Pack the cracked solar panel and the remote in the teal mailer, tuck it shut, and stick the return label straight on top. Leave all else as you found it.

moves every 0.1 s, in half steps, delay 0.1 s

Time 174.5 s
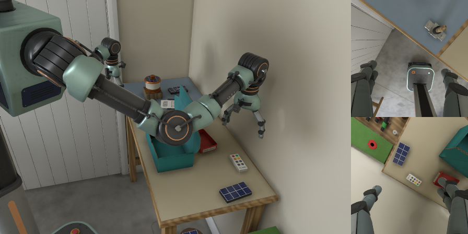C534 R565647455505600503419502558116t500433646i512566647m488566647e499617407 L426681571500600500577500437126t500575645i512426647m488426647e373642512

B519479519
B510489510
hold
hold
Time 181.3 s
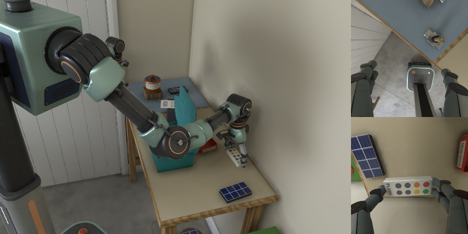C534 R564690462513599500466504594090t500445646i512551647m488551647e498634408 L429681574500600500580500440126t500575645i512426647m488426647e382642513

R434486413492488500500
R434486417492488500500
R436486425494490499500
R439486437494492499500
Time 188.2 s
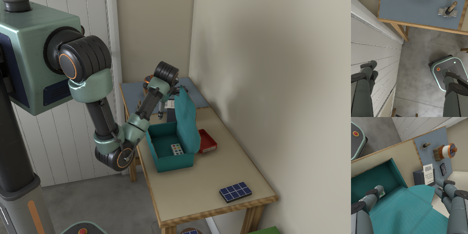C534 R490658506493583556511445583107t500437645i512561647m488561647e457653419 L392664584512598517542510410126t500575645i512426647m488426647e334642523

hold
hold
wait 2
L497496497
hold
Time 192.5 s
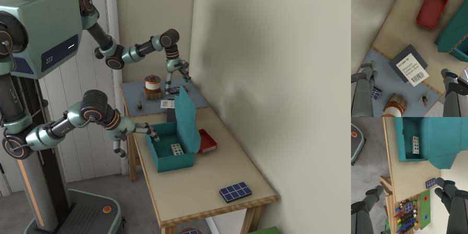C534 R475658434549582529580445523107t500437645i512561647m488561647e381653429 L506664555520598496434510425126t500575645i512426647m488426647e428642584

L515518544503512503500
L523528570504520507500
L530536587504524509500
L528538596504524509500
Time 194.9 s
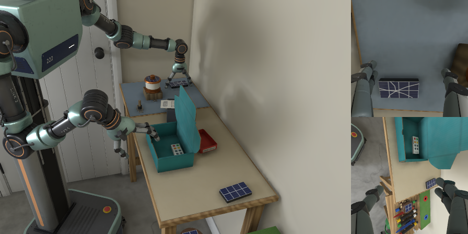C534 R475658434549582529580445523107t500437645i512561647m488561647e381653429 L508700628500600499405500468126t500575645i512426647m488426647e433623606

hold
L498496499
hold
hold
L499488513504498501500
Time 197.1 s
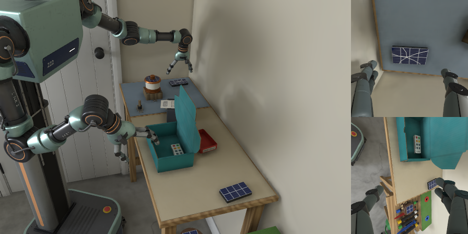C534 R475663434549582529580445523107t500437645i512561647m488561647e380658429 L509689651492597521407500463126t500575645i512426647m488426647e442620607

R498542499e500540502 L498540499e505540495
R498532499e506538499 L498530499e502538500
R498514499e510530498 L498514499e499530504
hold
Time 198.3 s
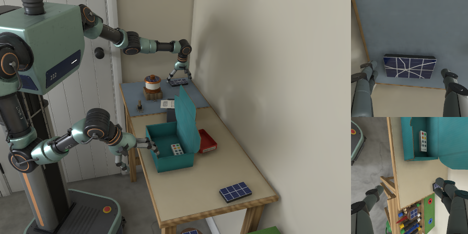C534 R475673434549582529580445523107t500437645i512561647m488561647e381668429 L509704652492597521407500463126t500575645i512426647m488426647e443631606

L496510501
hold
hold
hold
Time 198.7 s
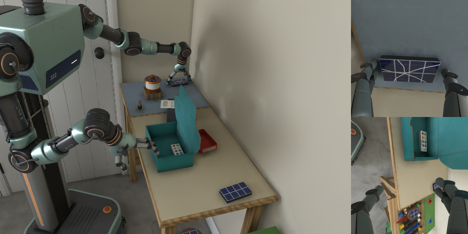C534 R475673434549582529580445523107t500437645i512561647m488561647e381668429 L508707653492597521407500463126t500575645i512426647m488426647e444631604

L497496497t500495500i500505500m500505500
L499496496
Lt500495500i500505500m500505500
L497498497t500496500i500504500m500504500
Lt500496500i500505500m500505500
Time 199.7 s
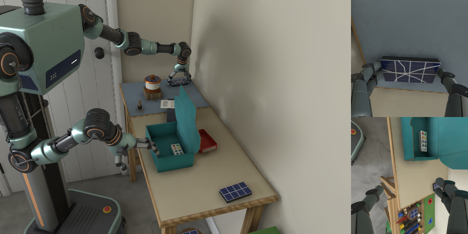C534 R475673434549582529580445523107t500437645i512561647m488561647e381668429 L509707652492597521407500463110t500564646i512437646m488439647e444631604

L496496499t500502500i500506501m500499500
L496494499i500506500
L496478499i500505500
L498460499t500494501i500501501m500503501
L498442499t500485502i500504501m500509501
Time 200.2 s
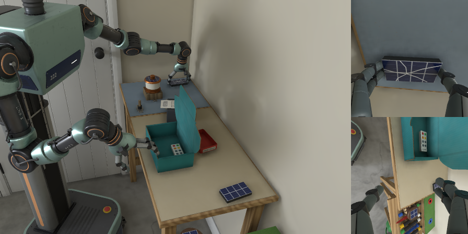C534 R475673435549582529580445523107t500437645i512561647m488561647e381668429 L508705653492597521407500463110t500567646i512442646m488438647e443631605

L498430492500502500500t500479502i500511502m500514502
L502438465500510498500i500516502m500512501
L506454433501520496500i500521501m500509500
L508468407502528493500t500485501m500509500
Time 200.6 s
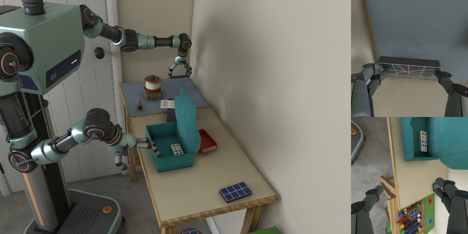C534 R475673435549582529580445523107t500437645i512561647m488561647e381668429 L509693650493597521406501466100t500560647i512438646m488447648e438630611

L510474397501532494500t500484501
L512476390501534494500i500519502m500507500
L510478390500534492500
L507478393500536492500
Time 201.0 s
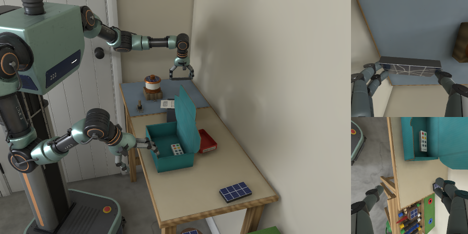C534 R475673434549582529580445523107t500437645i512561647m488561647e381668429 L512687628503597524401506489100t500561646i512440646m488448648e430633613

L501476395502538491500
L497472394502542489500
L489472396502542489500
L485470397502544489500
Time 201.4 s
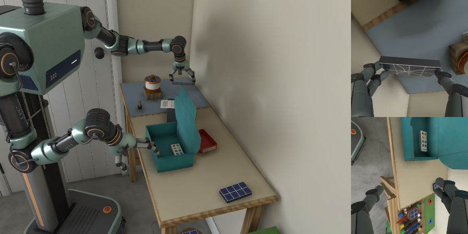C534 R475673434549582529580445523107t500437645i512561647m488561647e381668429 L513682605517596522402513518100t500561646i512439646m488448648e427638611

L484472403500542492500
L487478423501534494500
L492486449501522496500
L494492477500510498500
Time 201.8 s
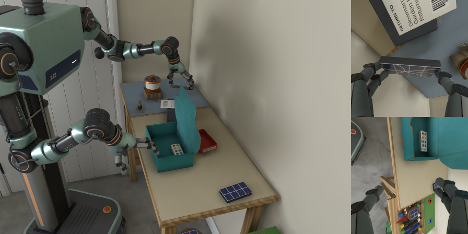C534 R475673434549582529580445523107t500437645i512561647m488561647e381668429 L511677585529594516413519546100t500561646i512439646m488448648e424643607

L496494493
hold
hold
hold
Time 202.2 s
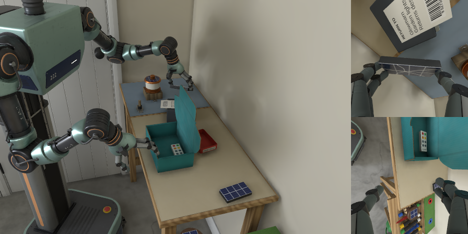C534 R475673434549582529580445523107t500437645i512561647m488561647e381668429 L510676582531594515416519550100t500561646i512439646m488448648e424645606

hold
B499497501
B497488505
B495475511
B493462516
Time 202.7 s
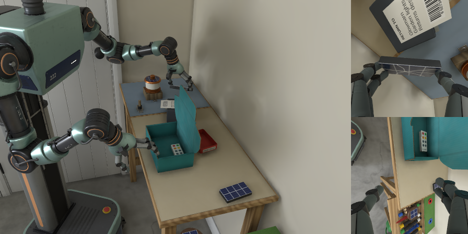C534 R475673434548583529580445523107t500437645i512561647m488561647e380668428 L510677581530594515415519549100t500561646i512439646m488448648e423644604

B491452520
B489445523
B488440526
B488439527
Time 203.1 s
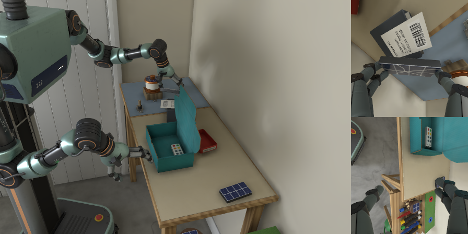C534 R470673421547582532578445528107t500437645i512561647m488561647e376668409 L496676570530594517413519545100t500561646i512439646m488448648e409645589

B489442525
L500500502 B490446523
B491453520
B493463517
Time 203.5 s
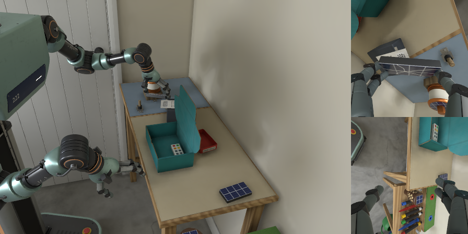C534 R465673405544582536576444534107t500437645i512561647m488561647e373668387 L480676556528594519409519538100t500561646i512439646m488448648e391645567

B495475511
B497486506
hold
hold
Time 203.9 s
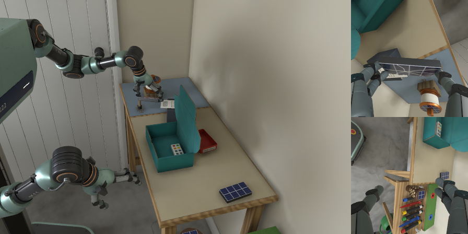C534 R464673396543582538575444536107t500437645i512561647m488561647e372668375 L473676548527594521408519534100t500561646i512439646m488448648e384645557

hold
hold
hold
hold
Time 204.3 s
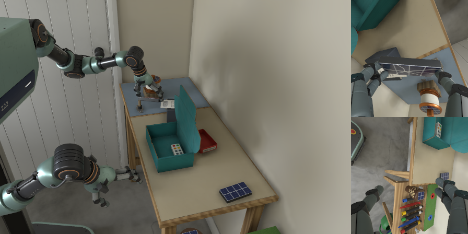C534 R464673398543582537575445537107t500437645i512561647m488561647e372668376 L473677549527594520408519534100t500561646i512439646m488448648e384645557

hold
hold
L499498496500502500500
L504498476500510502500
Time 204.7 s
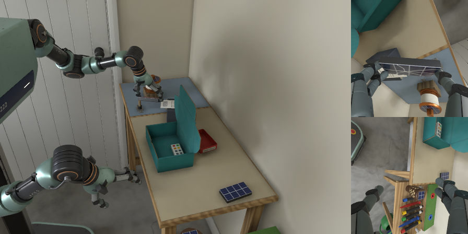C534 R464673397543582537575445537107t500437645i512561647m488561647e372668376 L473676549527594520408519534100t500561646i512439646m488448648e384645557

L509500453503522503500
L516504424506534507500
L523506402506544509500
L528504396506548509500
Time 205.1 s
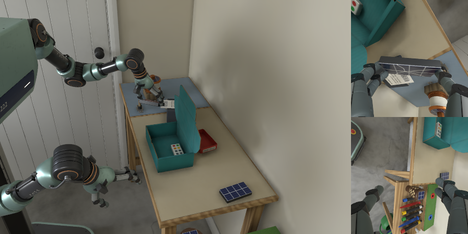C534 R464673398543582537575445537107t500437645i512561647m488561647e372668376 L475677539527595518414516549100t500561646i512439646m488448648e388653545

L528504394506550509500
L527506392507550511500
L525506393505550511500
L526506395504548509500
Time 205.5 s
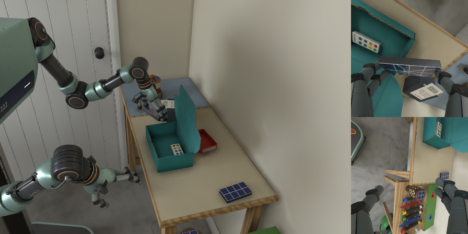C534 R464673397543582537575445537107t500437645i512561647m488561647e372668376 L482679516526596512436507577100t500561646i512439646m488448648e398662516

L525506401506546507500
L520504421503538505500
L512502450503524505500
L504500476500512502500
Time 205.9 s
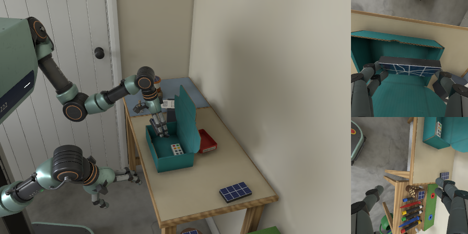C534 R464673397543582537575445536107t500437645i512561647m488561647e372668376 L487681495522597507465501594100t500561646i512439646m488448648e404660494

L499498494
Lt500484501i500521502m500508501
L498498500500500500500
hold
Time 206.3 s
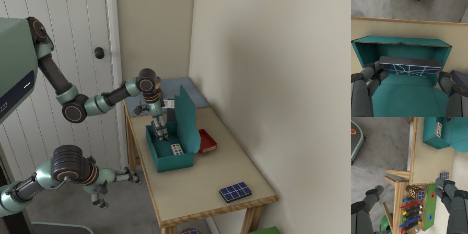C534 R464673397543582537575445537107t500437645i512561647m488561647e372668376 L488681492522597507470500595100t500561646i512439646m488448648e405660491

L498500500
L500508502
L500520502
L503538503
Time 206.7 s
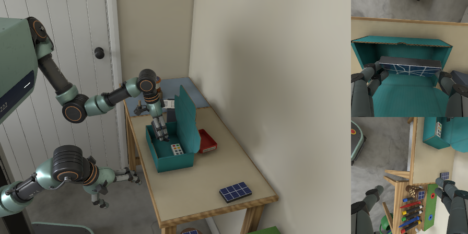C534 R464673397543582537575445537107t500437645i512561647m488561647e372668376 L489682492522597507470500595100t500561646i512440647m488448648e405660491

L505550503
L507558502
L507562502
L505556503
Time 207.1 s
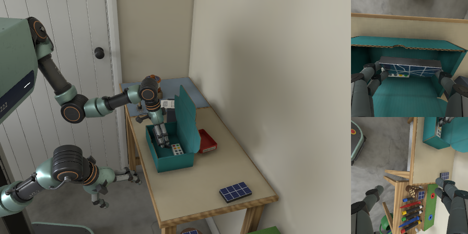C534 R464673397543582537575445537107t500437645i512561647m488561647e372668376 L490692493521597507470500595100t500561646i512440647m488448648e402661493

L502546501
L500532502
L500524502
L499522502
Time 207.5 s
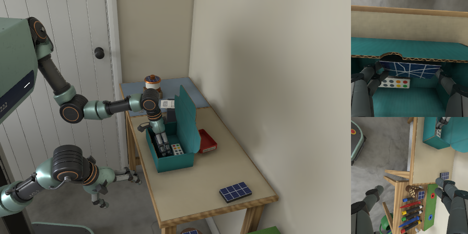C534 R464673397543582537575444537107t500437645i512561647m488561647e372668376 L491702493522597506470501595100t500561646i512440647m488448648e401662494

L499516502
L499516502503500503500i500518501
hold
hold
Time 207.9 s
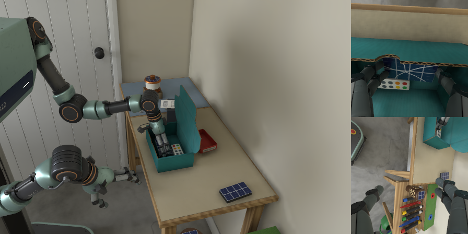C534 R463673397543582537575444537107t500437645i512561647m488561647e372668376 L492704493523597505470502595100t500561646i512440647m488448648e400662495

L498514500t500492501i500509501m500504500
L498512500t500499500i500500501m500500501
L498510500t500501500i500498500m500498500
L498506500t500502500i500497500m500497501
L498504500t500503500i500497500m500495501
L498502500t500507500i500493501m500487501
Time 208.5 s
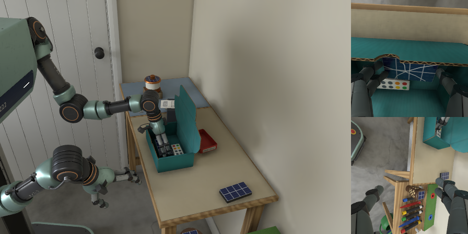C534 R464673397543582537575444537107t500437645i512561647m488561647e372668376 L492704493523597505470502596104t500564646i512437646m488448647e401662495

L498500499i500494500m500482499
L498496499m500481498
L493482498m500484496
L491460498m500493498
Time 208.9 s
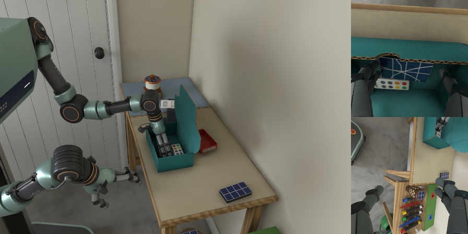C534 R464673397543582537575445537107t500437645i512561647m488561647e372668376 L492703493522597506470501595124t500571645i512431646m488429647e401662494

L489432497m500502500
L487414497m500506501
L489416497
L491438498
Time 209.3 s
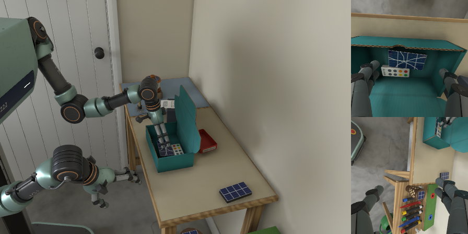C534 R464673397543582537575444537107t500437645i512561647m488561647e372668376 L489688492522597507470500595123t500571645i512431646m488429646e402661492

L496464499t500499500
hold
hold
hold
hold
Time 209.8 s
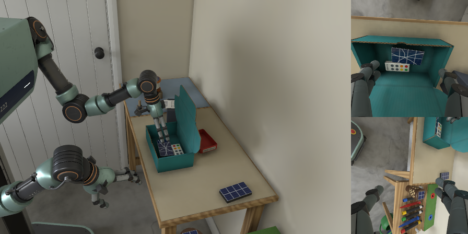C534 R464673397543582537575445537107t500437645i512561647m488561647e372668376 L489682492521597507470500595122t500570646i512431646m488431646e405660491

hold
L499500502
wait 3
B500500504
B501500516
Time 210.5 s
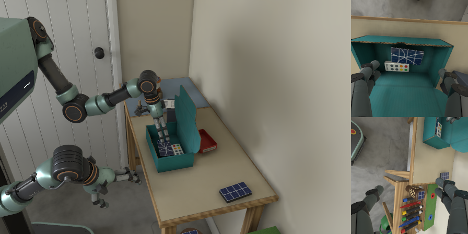C534 R464673397543582537575445537107t500437645i512561647m488561647e372668376 L489682493521597507470500595122t500570646i512431646m488431646e405660492

B502500533
B503500548
L499500502 B503501559
B504501565
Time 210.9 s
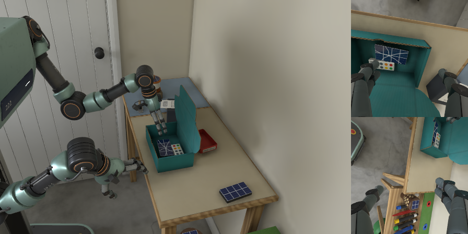C534 R469673410538582542570444545107t500437645i512561647m488561647e379668378 L483682508520597509460500591122t500570646i512431646m488431646e401660496

B504501566
B503500561
B502500550
B502500538
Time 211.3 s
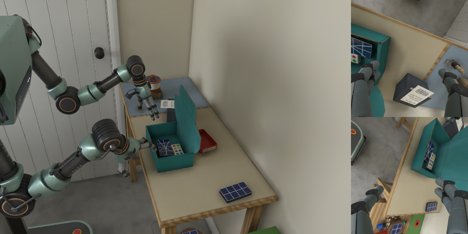C534 R475673435530582548560445557107t500437646i512561647m488561647e392668386 L470683533518597513443500582122t500570646i512431646m488431646e391660506

B502500523
hold
hold
hold
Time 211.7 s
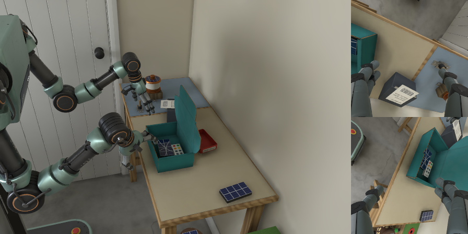C534 R475673442527582550557445561107t500437645i512561647m488561647e397668389 L465683540518597514438500579122t500570646i512431646m488431646e386660509

hold
hold
hold
hold
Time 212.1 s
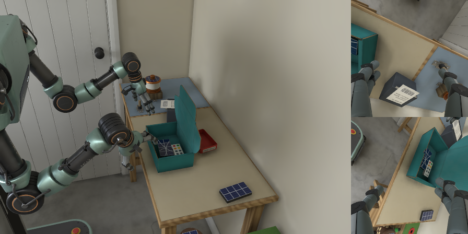C534 R475673442527582550557444561107t500437645i512561647m488561647e397668389 L465682540518597514438500579122t500570646i512431646m488431646e387660509

R514488505503504505500t500505500i500497500m500497500 L512488505492492502500t500497500i500504500m500504500
R530474511508506515500t500514500i500489500m500489500 L526478512482484502500t500489500i500512500m500512500
R555458522512510524500i500489500m500489500 L545466524472474503500t500489500i500512500m500512500
R571450530515514529500i500489500m500489500 L557458529466466504500t500491500i500512500m500512500
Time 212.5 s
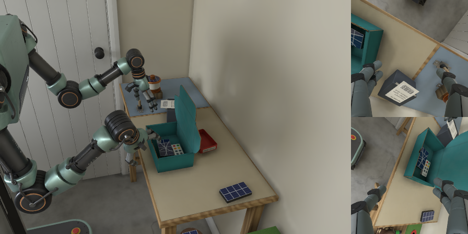C534 R480670444522582552563447556091t500446646i512554647m488554647e403667389 L469680541515599506432506573106t500562646i512439647m488439647e390657514

R576444533518516531500t500504500i500489500m500489500 L559452531462462505500t500495500i500512500m500512500
R574440533518516533500t500503500i500489500m500489500 L556450527460462506500t500495500i500512500m500512500
R572440532518516533500t500505500i500488500m500488500 L552448518460462506500t500494500i500512500m500512500
R570442532520518532500t500508500i500488500m500488500 L549446509462462505500t500493500i500512500m500512500
